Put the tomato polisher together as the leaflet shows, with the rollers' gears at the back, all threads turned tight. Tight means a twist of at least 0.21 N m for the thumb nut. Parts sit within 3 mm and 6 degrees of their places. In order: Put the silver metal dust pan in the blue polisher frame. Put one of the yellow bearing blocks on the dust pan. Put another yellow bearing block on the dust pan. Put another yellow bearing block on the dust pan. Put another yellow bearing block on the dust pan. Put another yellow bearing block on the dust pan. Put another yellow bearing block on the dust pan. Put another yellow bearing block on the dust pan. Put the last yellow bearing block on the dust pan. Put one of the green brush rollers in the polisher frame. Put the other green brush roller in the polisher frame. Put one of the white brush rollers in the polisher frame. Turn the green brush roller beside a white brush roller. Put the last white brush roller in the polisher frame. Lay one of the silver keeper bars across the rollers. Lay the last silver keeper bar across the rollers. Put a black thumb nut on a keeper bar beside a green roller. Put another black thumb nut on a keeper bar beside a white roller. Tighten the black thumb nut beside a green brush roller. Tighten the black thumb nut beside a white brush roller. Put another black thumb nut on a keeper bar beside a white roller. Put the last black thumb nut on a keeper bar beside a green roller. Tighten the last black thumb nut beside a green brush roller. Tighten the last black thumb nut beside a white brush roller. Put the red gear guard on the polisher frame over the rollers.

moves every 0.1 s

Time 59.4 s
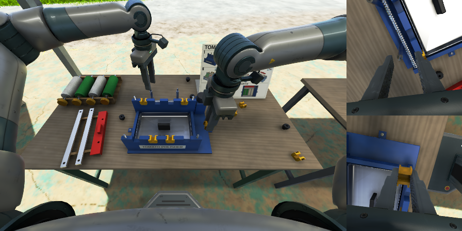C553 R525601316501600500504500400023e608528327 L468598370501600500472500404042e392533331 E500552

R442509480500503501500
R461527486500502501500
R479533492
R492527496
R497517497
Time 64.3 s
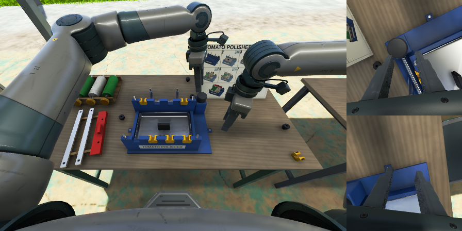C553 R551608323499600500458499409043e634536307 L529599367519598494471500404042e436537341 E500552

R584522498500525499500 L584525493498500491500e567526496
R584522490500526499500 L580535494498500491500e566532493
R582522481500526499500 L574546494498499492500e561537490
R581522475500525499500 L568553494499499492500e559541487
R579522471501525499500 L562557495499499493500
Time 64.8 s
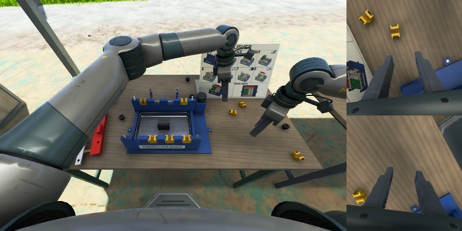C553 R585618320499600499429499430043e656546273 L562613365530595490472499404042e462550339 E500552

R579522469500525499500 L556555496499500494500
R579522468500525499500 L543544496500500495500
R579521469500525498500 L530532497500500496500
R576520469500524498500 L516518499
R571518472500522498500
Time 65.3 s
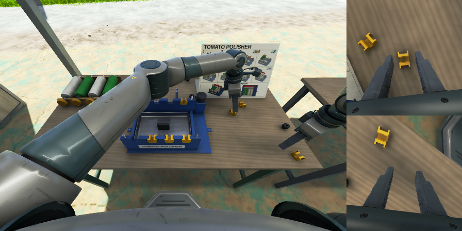C553 R617627309499600500409499458043e662552237 L579630364536593489472499404042e478562333 E500552

R557515477500518499500e496506451
R541511483500513499500
R523506490
R510502494500504499500
hold
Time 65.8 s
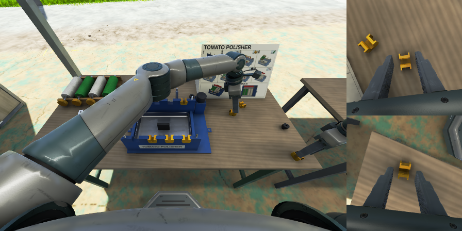C553 R633632303500600500403500475043e661554223 L579631364536593489472500404042e479563332 E500552

hold
hold
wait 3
R498499500 L497499498
hold
hold
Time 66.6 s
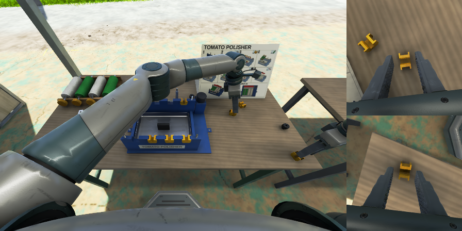C553 R634632302500600500403500476043e661554223 L579631364536593489472500404042e479563333 E500552

R498498499
hold
L499498499
hold
R499501499 L499501499
R499506500 L499506499
R499513500 L499513499
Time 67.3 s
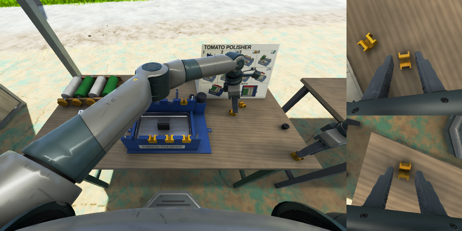C553 R633632302500600500403500476043e662554223 L579632364536593489472500404042e479564333 E500552

R499520500 L499519499
R498523500 L499522499
R498521500 L498520499
R498515500 L498514499
hold
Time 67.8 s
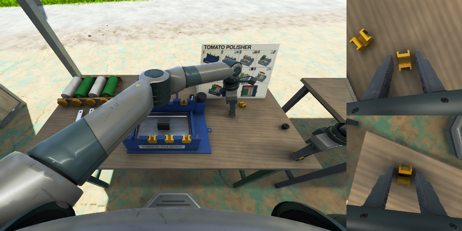C553 R633641303500600499403500476043e662554225 L579640364536593489472500404042e480568331 E500552

hold
L499500499
hold
hold
R500499499500500500460 L499498499500500500460
R500499499500500500460 L499498499500500500460
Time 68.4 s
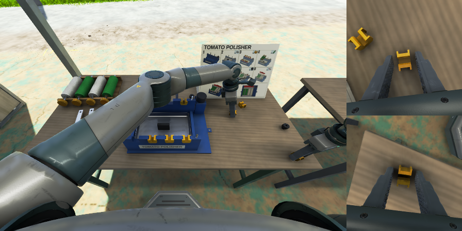C553 R633642303500600500403500476034e662554226 L579641364536593489472500404033e480569331 E500552

R499499499500500500466 L499498499500500500466
hold
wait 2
L498498498
L496493497501501500500
L491487495503505500500
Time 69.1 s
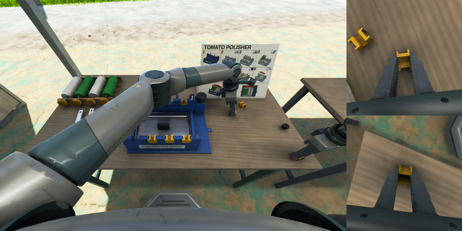C553 R633642303500600500403500476023e662554226 L579640364536593489471500404022e479569331 E500552

L476481489506515502500e478483513
L459478482510525504500
L442474475512536506500
R499497499 L431472470513543507500
R498491500500499500500 L425470467512547509500e447468516
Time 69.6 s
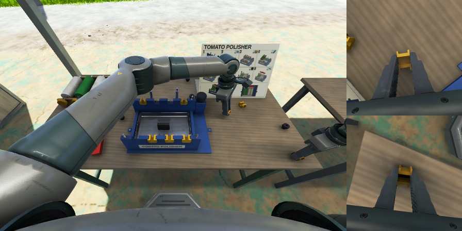C553 R633641303500600500403500476023e662554226 L563631357528596491440510421022e463560338 E500552

R494482502500498500500 L423469466512549509500
R479476508500494500500 L423468466510550510500
R460473516500490500500 L422468466508551510500
R441475524500485500500 L422469467506551511500e458468503
R429478530500481500500 L422469467505551511500
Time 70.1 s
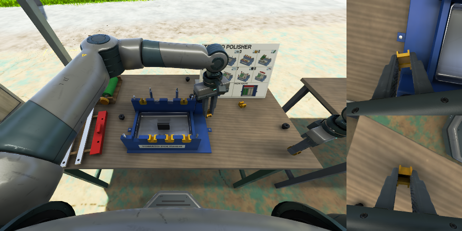C553 R623633308500600500406500466023e662553234 L533619344510599493403508479022e442547342 E500552

R423480532500479500500 L422469467503551511500
R421481533500479500500 L422469466501551511500
R420481532500479501500 L422471466499551512500
R420481532500479501500e474483594 L422474466497551512500e462478494
R420481532500478501500 L422478466495551513500e462483494
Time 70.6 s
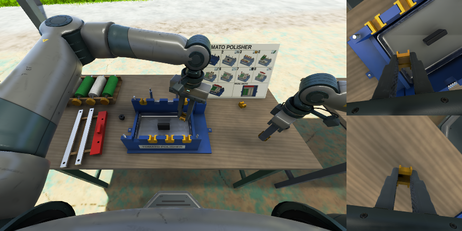C553 R592626321500600499420500440023e658549269 L503608330491599496412494547022e424536341 E500552

R420481533501479500500 L422482466493551513500e462486493
R420481533501479500500 L421487466491551513500e463485491
R420481533500479500500 L422491466490550513500e463480489
R420481533500478501500 L424495467488548513500e464485489
R420481533500478501500 L429499469487545513500e469493490
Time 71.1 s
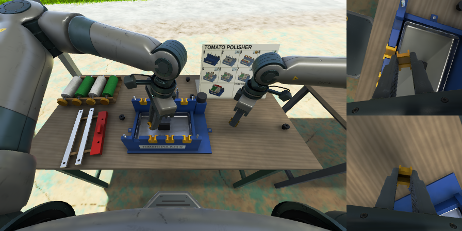C553 R560619334501600499441500419023e638541304 L472603317472596499465491593022e409529337 E500552

R419481533501479501500 L444509475489535510500
R419481533501479501500 L462519483492524507500
R419481533501479501500 L479520490495513504500
R420482533500479500500 L490516495
R420482532500479500500e423491541 L497509497499502501500
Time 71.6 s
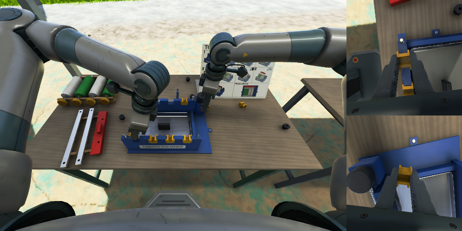C553 R528611348501600499468500405023e609536328 L457609310463593499498500600022e403533335 E500552

R421481532501479501500e421491535 L499504498
R422481531501479501500e425491528
R427485530501480501500
R442497524501484501500
R460510517501489501500
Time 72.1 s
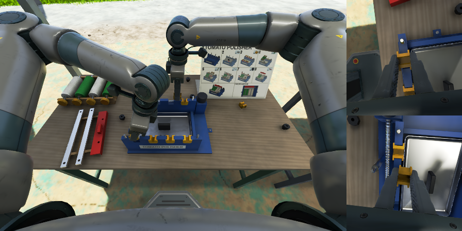C553 R498606360501600499495499400023e579533339 L457610310462593499499500600022e404534336 E500552

R479516509
R491515503
R498509501501499500500
hold
hold
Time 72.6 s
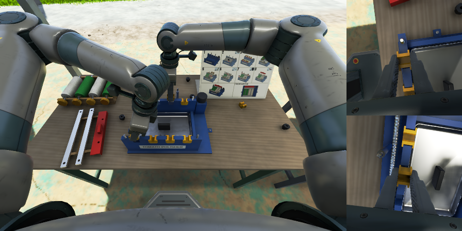C553 R492611363500600500501500400023e574537341 L457610310462593499499500600022e403534335 E500552

hold
hold
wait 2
R502500498 L501499499
L502500499
hold
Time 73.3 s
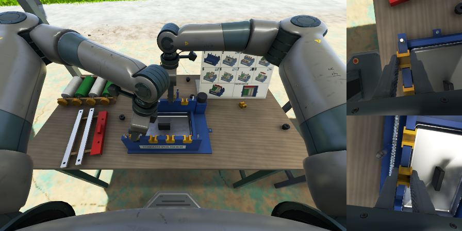C553 R492611362500600500501500400023e574537341 L458610310462593499499500600022e404534336 E500552

R501499499
R501499499
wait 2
R500499500
R499500501 L501500499
L501503499501501500500
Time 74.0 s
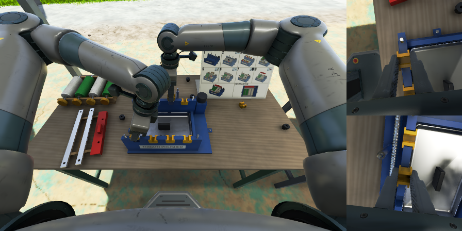C553 R492611363500600500501500400023e574537341 L458610310462593499499500600022e404534336 E500552

L501506499
R500502499 L500509499
R500505499 L500512499500500500500
R500510499 L500515499
R500513499 L500516499
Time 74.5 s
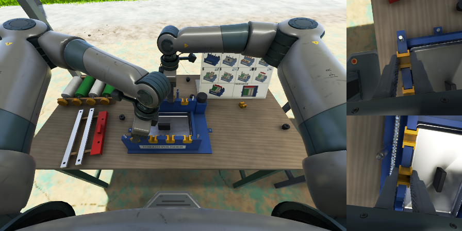C553 R492614363500600500501500400023e574538341 L458615310462593500499500600022e405538336 E500552

R500515499 L500512499
R500515499
R501511498
hold
hold
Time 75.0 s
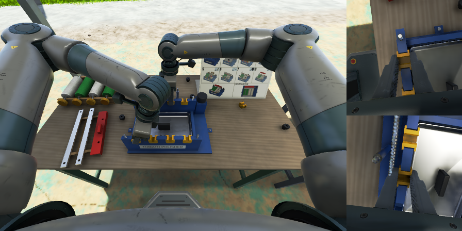C553 R492618363500600500501500400023e574541341 L458617310462593500499500600022e405540337 E500552

hold
R500501499500500500520 L500501499500500500520
hold
hold
hold
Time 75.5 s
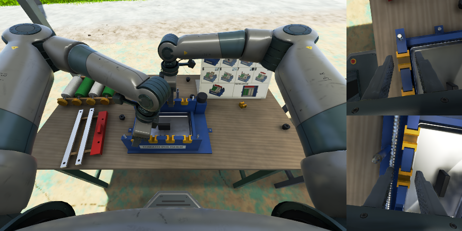C553 R492619363500600500501500400043e574542341 L458618310462593500499500600042e405540337 E500552

R500494499 L501494499
R500487499 L501486499
R501472499 L499470501501498500500
R502455499 L495453504503494499500
R508441500500503500500 L488447510506485499500
